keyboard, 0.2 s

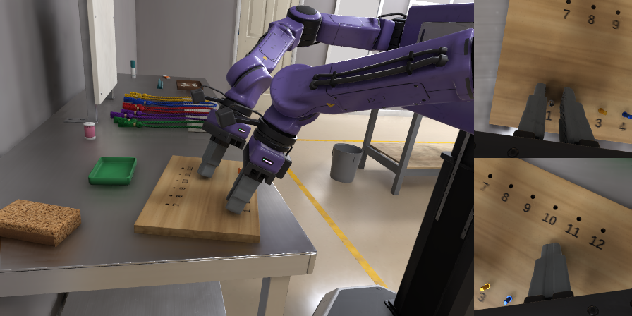R -40 285 626, -35 90 -25, -58 0 82, 0. L 22 283 502, -38 93 1, 2 0 100, 20. Camera 317, 3 37 93, 100 -9 0

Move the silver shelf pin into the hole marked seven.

L> a1 x20
